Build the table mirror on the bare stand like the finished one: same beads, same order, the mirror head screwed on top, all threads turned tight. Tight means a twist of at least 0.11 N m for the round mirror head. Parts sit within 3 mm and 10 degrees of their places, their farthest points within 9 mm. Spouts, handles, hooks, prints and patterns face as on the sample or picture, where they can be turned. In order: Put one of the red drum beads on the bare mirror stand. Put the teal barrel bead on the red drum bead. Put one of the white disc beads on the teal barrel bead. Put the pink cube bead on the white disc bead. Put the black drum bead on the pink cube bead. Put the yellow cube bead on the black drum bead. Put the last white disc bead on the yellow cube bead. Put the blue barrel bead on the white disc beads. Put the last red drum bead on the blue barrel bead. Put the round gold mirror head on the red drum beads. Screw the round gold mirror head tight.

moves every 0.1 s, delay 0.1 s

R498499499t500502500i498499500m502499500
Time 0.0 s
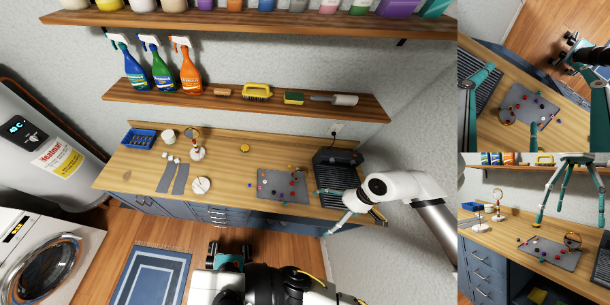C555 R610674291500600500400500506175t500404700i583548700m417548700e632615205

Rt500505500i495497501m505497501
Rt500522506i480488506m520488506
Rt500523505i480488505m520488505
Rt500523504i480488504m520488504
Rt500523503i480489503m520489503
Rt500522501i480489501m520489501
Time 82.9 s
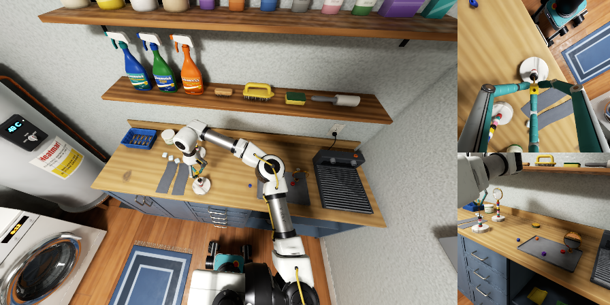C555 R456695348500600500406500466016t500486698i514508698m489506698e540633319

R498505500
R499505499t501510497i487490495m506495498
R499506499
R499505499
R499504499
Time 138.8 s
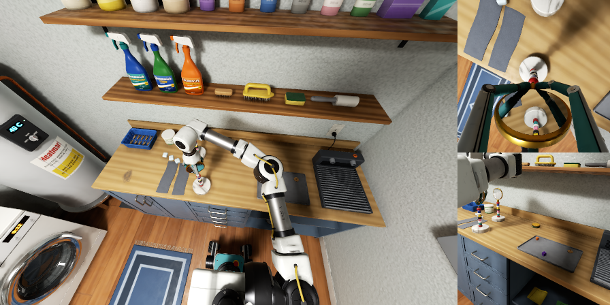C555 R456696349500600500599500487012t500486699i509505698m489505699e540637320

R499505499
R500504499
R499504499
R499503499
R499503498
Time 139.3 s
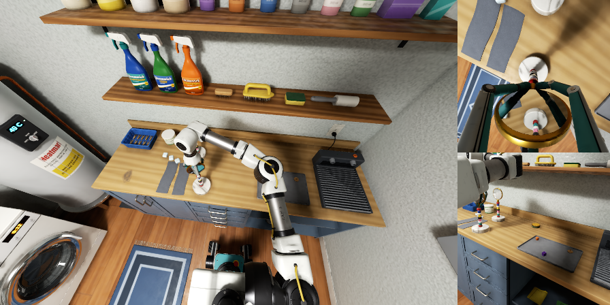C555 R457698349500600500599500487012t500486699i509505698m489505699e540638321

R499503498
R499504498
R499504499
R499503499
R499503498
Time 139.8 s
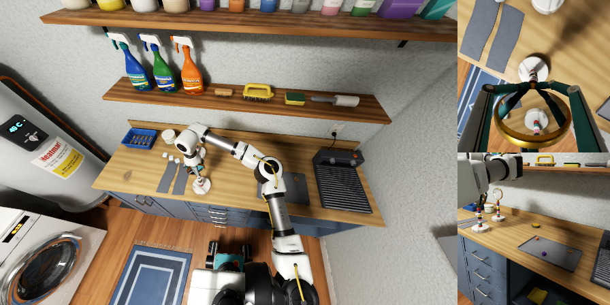C555 R457700349500600500599500487012t500486699i510505698m489505698e540639321

hold
R499498499
R499498499
hold
hold
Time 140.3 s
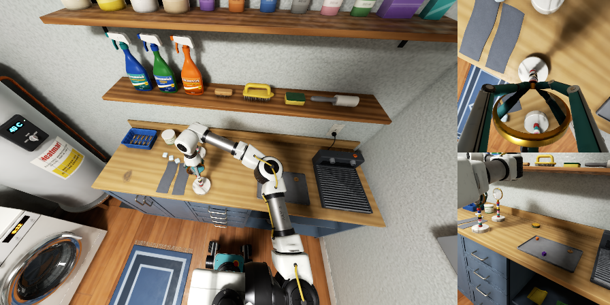C555 R457700349500600500599500487012t500486699i510505698m489505698e540639321

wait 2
R499499498500503500500
R499500498501511500500
R499500498501521500500
R499500498501531500500i491492496m512488494
R499500498500540500500
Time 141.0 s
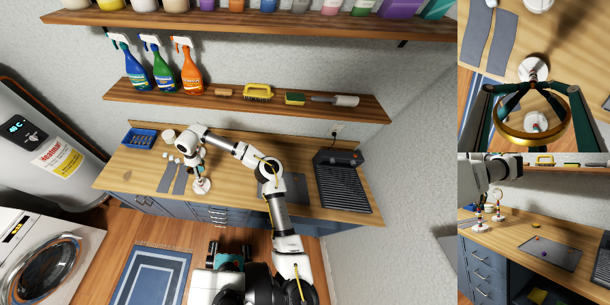C555 R457700349500600501595500467012t500486699i510504698m490505698e541639321

R499500498500549500500
R498500498500554500500
R498500498500557500500
R498500498500558500500
R499500499500559500500
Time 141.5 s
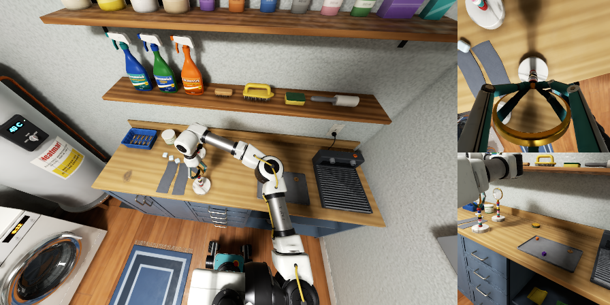C555 R456700348500600500552500415012t500485699i510504698m489505698e541638321

R499500499500559500500
R499500499500559500500
R499500499500557500500
R499500499500552500500
R499500499500544500500
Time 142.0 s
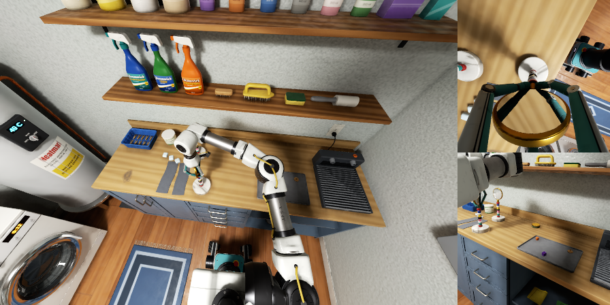C555 R456700348500600500470500405012t500486699i510504698m489505698e541636320

R499500499500535500500
R499500499500525500500i491493496m511487494
R499500499500515500500
hold
R500500499
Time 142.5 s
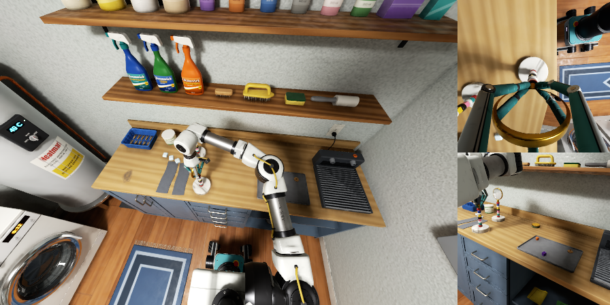C555 R456700348500600500433500426012t500485699i509504698m489505698e540635320

hold
hold
Rt500494500i503502499m496502499
Rt500490503i509505503m491505503
Rt500490503i509505503
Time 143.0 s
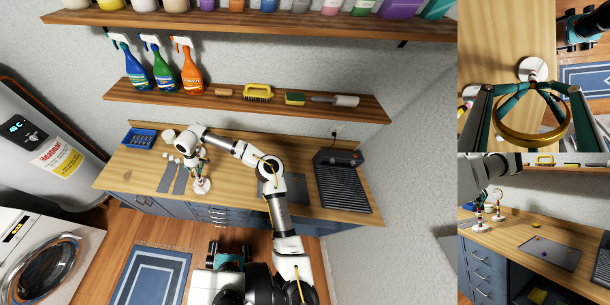C555 R456700348500600500432500427016t500483698i510505698m487506698e540635320

Rt500490502i509505502m492505502
Rt500490502i509505502m492506502
Rt500490502i509506502m492506502
Rt500490501i509506501m492506501
Rt500493500i508505501m493505501
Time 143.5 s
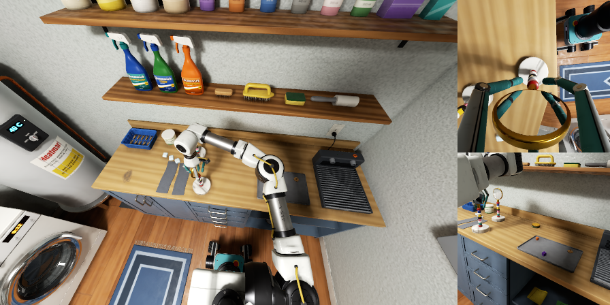C555 R456700348500600500432500426053t500464703i527515702m472515703e540635320

Rt500493500i508505501m493505501
Rt500493499i508505500m493504500
Rt500493500i506504500m494504500
Rt500493499i506504499m495503499
Rt500493499i506504499m494503499
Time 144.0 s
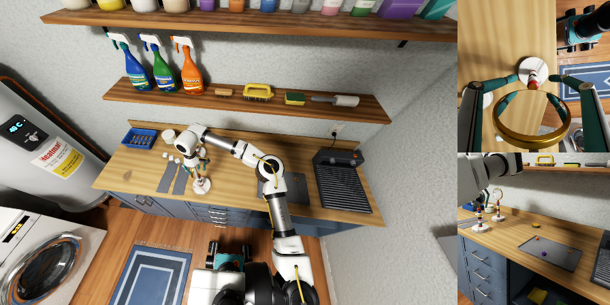C555 R456700348500600500432500426076t500454703i538522703m463522703e540635320

Rt500494499i506503499m494503499
R499500499500489500500t500493499i507504499m494504499
R499500499500471500500t500493499i507504499m494504499
R499500499500454500500t500493499i507504499m494504499
R499499499500445500500t500493499i507504499m493504499
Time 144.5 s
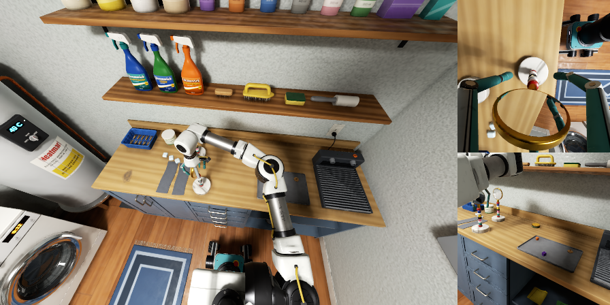C555 R456701348500600500454500411101t500441701i549528701m452528701e540636320

R499499498500452500500t500494499i507504499m493504499
R499499498501470500500m494503499
Rm496502499
R499499499
hold
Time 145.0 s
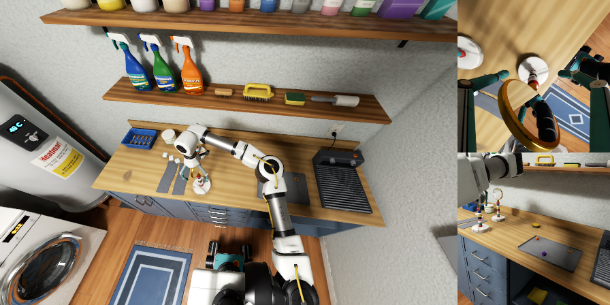C555 R456700348500600500496500400116t500435700i555532700m445532700e541637320

hold
R499499499499481500500
R499497498499465500500
R500487496499466500500
R502475492500480500500
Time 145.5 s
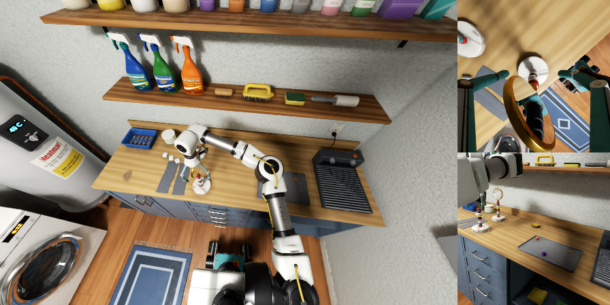C555 R456700348500600500520500402116t500435700i555532700m444532700e540637320

R504467487
R507467483
R517475485500495500500
R528485487500491500500
R540493482500487499500
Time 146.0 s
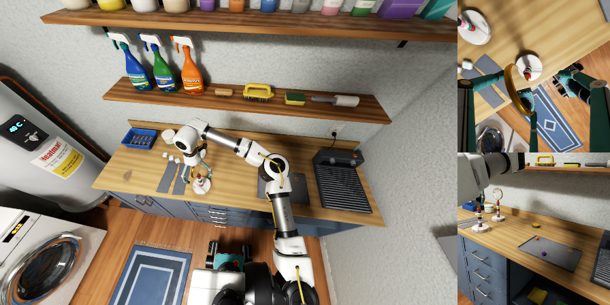C555 R462688343500600500535500406116t500435700i555532700m444532700e547631320

R545497473500486499500
R535498461500486500500
R519499454500486500500t500502500
R493500457499486500500
R472500468499486499500t500503500
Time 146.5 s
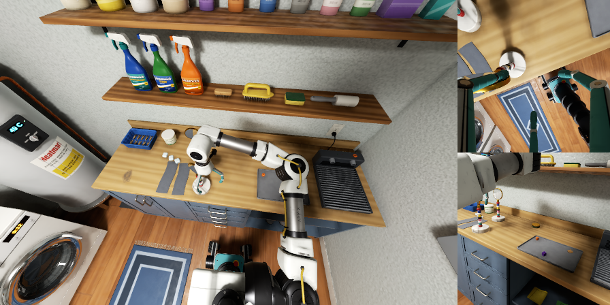C555 R474687330499600501552501414116t500435699i555532700m444532700e560631319

R459500491499486499500
R457499514500486499500t500501500
R470499537500486500500t500498500
R489500551500485500500t500496500
R516500553500486500500t500494500
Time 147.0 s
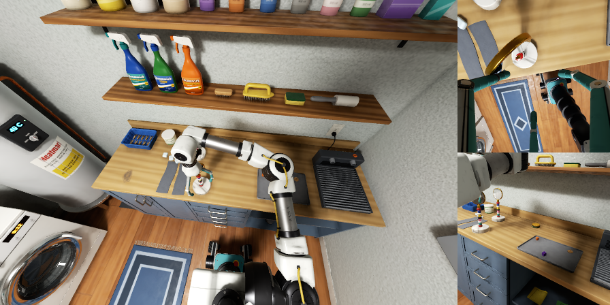C555 R461687332500600500568500427115t500437700i555532700m444532700e548631320

R538500545500486500500t500495500
R552499524501486500500
R555499501501486500500t500501500
R543498477501485500500t500505500
R525498462500486500500t500510500
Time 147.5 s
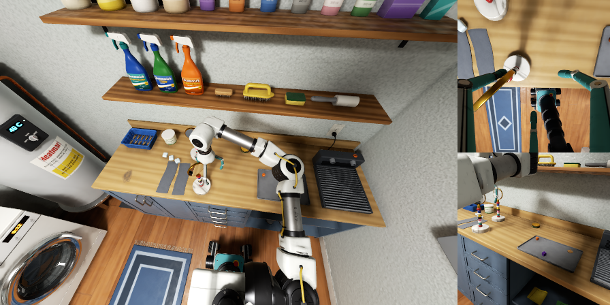C555 R477688344500600500582500443119t500431699i555532700m444532700e558634320

R498499459500486500500t500511500
R475499466500486500500t500506500
R458500487500485499500t500498500
R452500509499485499500t500489500
R461500534499486499500t500483499
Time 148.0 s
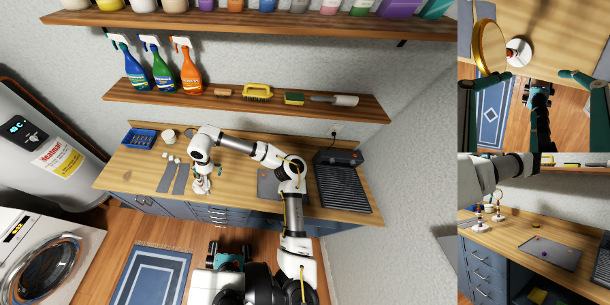C555 R470688334500600500594500465114t500438700i555532700m444532700e555634321

R477500551500486500500t500484499
R504499556501486501500t500495500
R526499550501486501500t500507501
R545499532501486500500t500513501
R551499511501486500500t500517501
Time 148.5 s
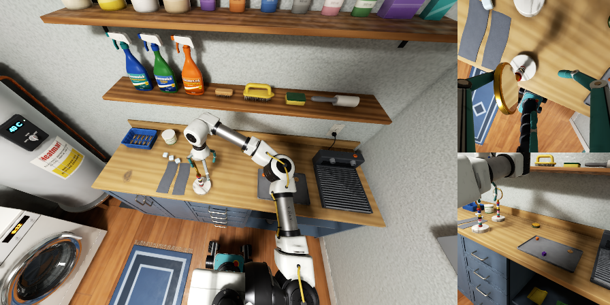C555 R473688354500600499599500485119t500432700i555532700m444532700e553635321

R544498486501486500500t500516500e548500496
R528498468500486500500t500506500e539491493
R502498460500486500500t500495500e517487494
R478499463500486499500t500488500
R457500480500485499500t500485499
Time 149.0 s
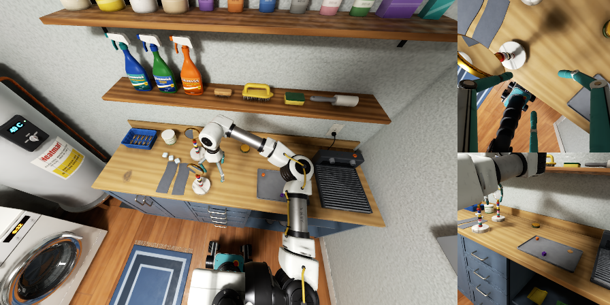C555 R482687346499600501600501504112t500442700i555532700m444532700e565633319

R447500502499485499500t500485498
R451500527499486500500t500493499
R465500546500486500500t500500499
R491499555500486500500t500510500
R514499554501486500500t500516501
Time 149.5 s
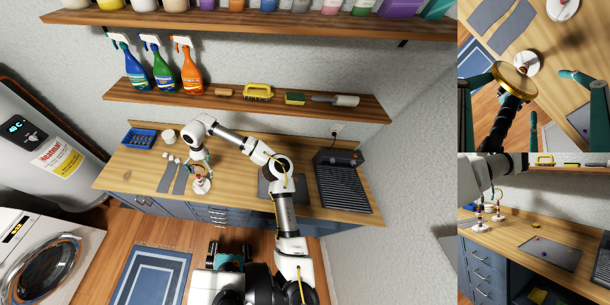C555 R465687354501600499596499527119t500431698i556532700m444532700e545633320

R535499538501486501500t500518501
R546499519501486501500t500515502
R543499492501486500500t500499501
R530498472501486500500t500489500
R505498460500485500500t500481499
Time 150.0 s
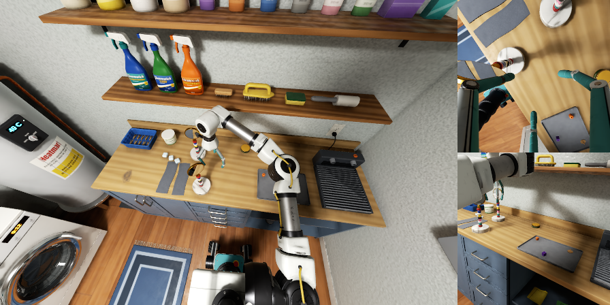C555 R479687362500600500589500545109t500445701i556532700m444532700e554634320

R481498459500485500500t500481498
R459499470500485499500t500488498
R447500484500486499500t500496498
R448500499500486499500t500507500
R456500509500486500500t500513501
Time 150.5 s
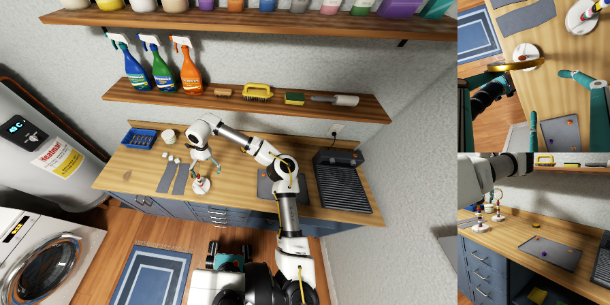C555 R468687350500600500577500563122t500426698i556532700m444532700e552633320

R469499514500486500500t500513502
R479498512500487501500t500512502
R486496501500491501500
R489493489t500501501
R491491484t500492500
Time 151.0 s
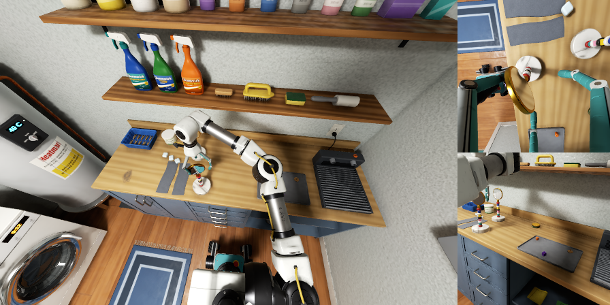C555 R458687354500600500565500576110t500444701i556532700m444532700e538633319

R493490485t500491499
R496493491
hold
R499498498
hold
hold
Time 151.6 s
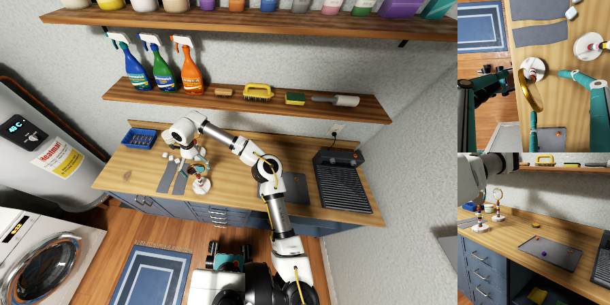C555 R456684350500600500564500576116t500435700i556532700m444532700e537632318

Rt500523500i481489500m519489500
Ri482490501
Rt500521499i481489499m519489499
Rt500516500i481489498m512493500
Rt500515500i481489497
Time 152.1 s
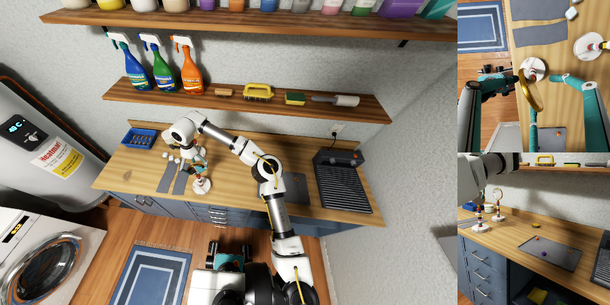C555 R456684350500600500564500576068t500460699i535520700m465520699e537632318

Rt500511500i482489495
Ri482489494m502499500
Rt500502500i483490495
Rt500503500i486492496
Rt500504499i487493496
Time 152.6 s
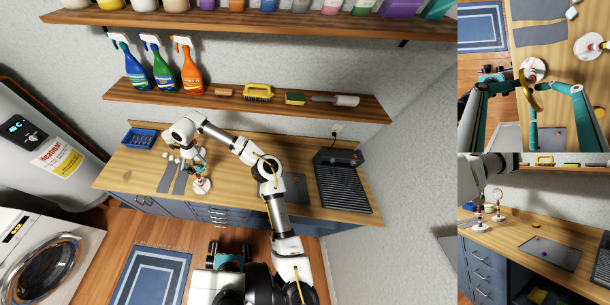C555 R456684350500600500564500576032t500473700i505502693m470517700e537632318

Rt500504499i486493495
Rt500505499i487493495m502500500
Rm504500499
Rt500505499m505501499
R500501498500503499500t500504498m507501498
R500502498500509499500m508502498
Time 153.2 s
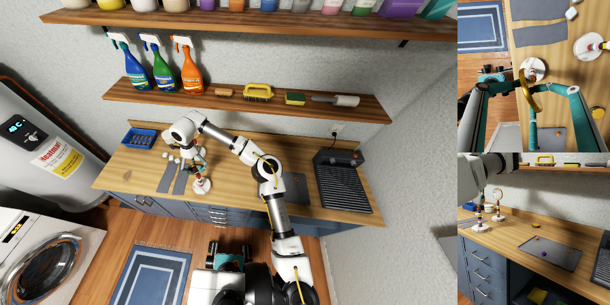C555 R456684350500600500564500576030t500474700i503502693m470516700e537632318

R500504499501517499500
R501505499501525500500
R502504499500533500500
R502504499500540500500
R502504499500544500500
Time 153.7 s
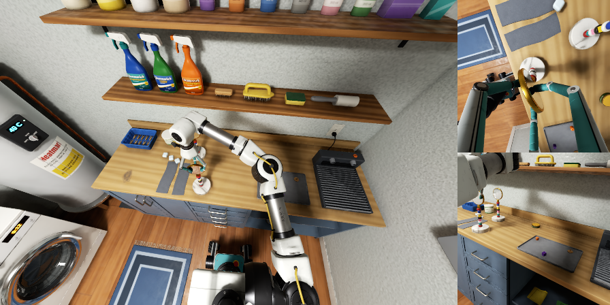C555 R456685350500600500582500557029t500473699i503502693m472517698e537632319

R502504499500546500500
R502504498500547500500
R502504498500547499500
R502505498500547499500
R502505498500547499500t500501501m498500502
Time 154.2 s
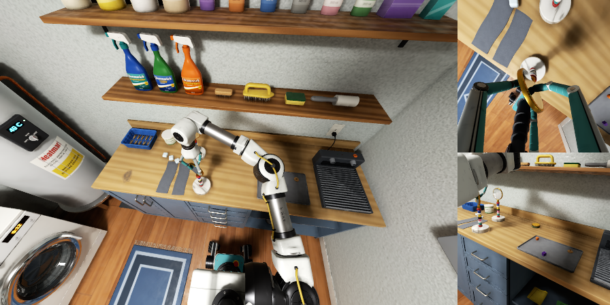C555 R457685350500600500600500494029t500473699i503501693m472516698e539631319

R502504497500547499500t500501502m497501503
R501504497500547499500t500503503m498501503
R500504496500547500500t500505502m501503503
R499504496500547500500t500508500m505504501
R499504496500547500500t500509497m508505498
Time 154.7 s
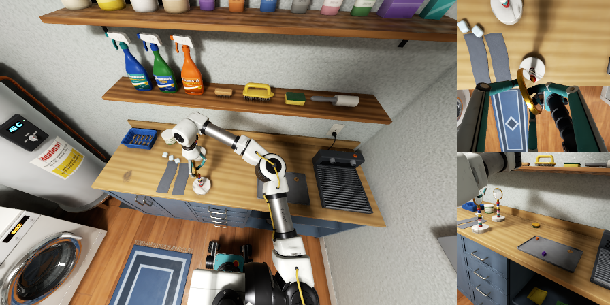C555 R458686349500600499569500428032t500471702i501501692m467516702e540629318

R499504496500547499500
R499504496500547499500
R499504496500547499500
R499504496499545499500t500501498m503498498
R499504496499541500500t500502497m504497497
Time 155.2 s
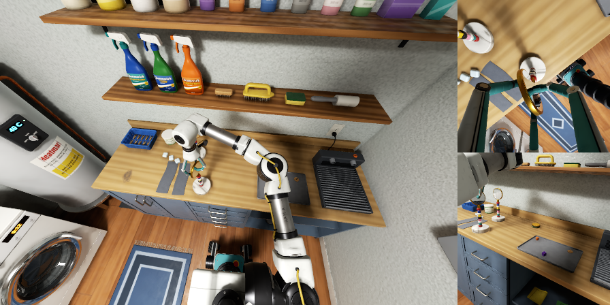C555 R458686348499600500514500401031t500473701i502502692m469518700e541628318

R499505497499535500500t500503497m506496497
R500504498500528499500t500506498m508497498
R500504498500520499500t500508499m508499500
R500503498t500510500m508501501
R500503498499505500500
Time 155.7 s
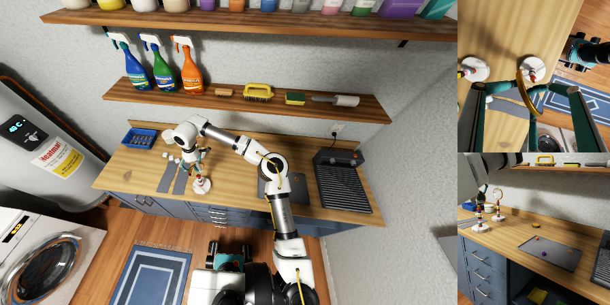C555 R458687347500600500467500406029t500471698i502501692m471514698e541627317

hold
hold
hold
R499503497499498499500
R500504497499494499500
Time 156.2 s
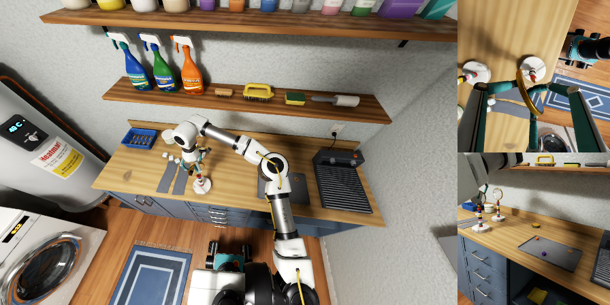C555 R458687348499600500463500407028t500472700i502501693m472515700e541626317

R500504497499490499500
R500504497499488499500
R500503497499490499500
R499503497t500501500m500504500
R499503497499497500500m501508499
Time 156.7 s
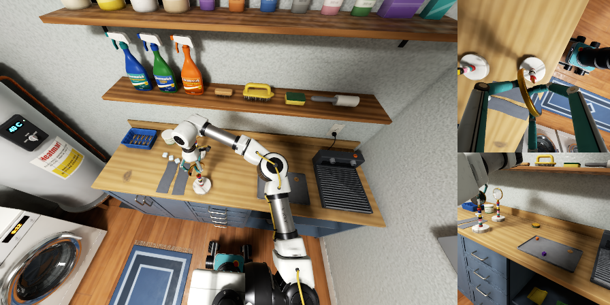C555 R458687347500600500476500403028t500473700i501502692m470513700e541627317

Rm502512499
Rm505515500
Rt500504500
Rt500486500i513507504m491514500
Rt500478502i513507503m483514501
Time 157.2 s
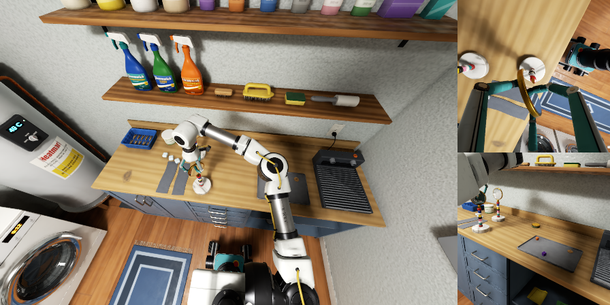C555 R458687347500600500477500403031t500472700i501502692m468516699e541627317

Rt500478502i518510506m481512500
Rt500480500i517510504m478507499
Rt500486498i518511504m487503499
Rt500492498i518510503m498501500
Ri518510502m506499501
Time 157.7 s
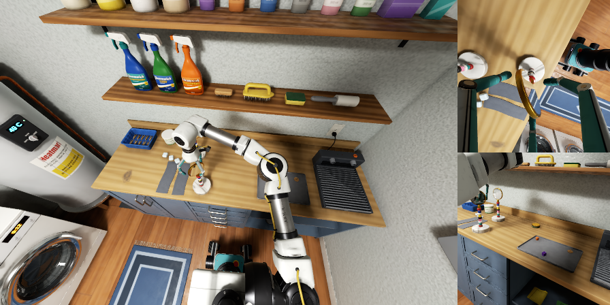C555 R458688347500600499477499403095t500439700i528517699m440531699e541627317

Ri517509500m507499500
Rt500501500i515508499m504499500
Ri510505499
hold
hold
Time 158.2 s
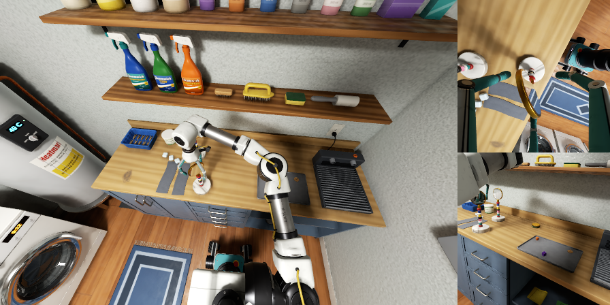C555 R458688347500600499477499403107t500439700i551530700m447530699e541628317

R498487500
R498473501
R497457501
R497448501
R498444499
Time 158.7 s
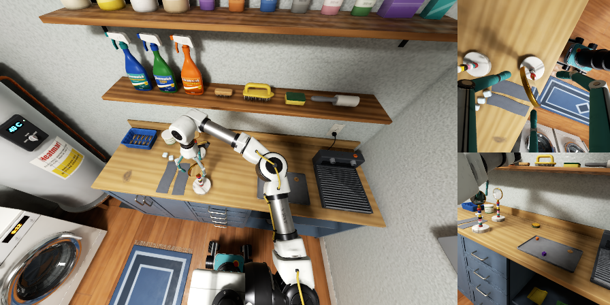C555 R457678347500600499477499403108t500439700i552530700m447530699e539624316

R500445494
R506457478
R512471462e520474490
R516485452e533477491
R518493450
